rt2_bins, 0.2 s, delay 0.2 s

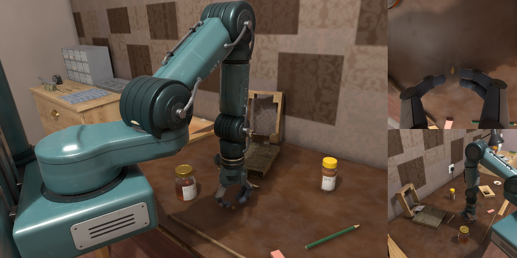R 398 64 19, 0 0 -100, 100 8 0, 21, tips 0 -18 108, 10 17 110, -10 17 110. Camera 77 -469 515, 35 85 -40, 91 -41 -8

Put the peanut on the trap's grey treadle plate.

0 128 131 125 128 128 126 205 128 128 128 128 128 128 128 128 128
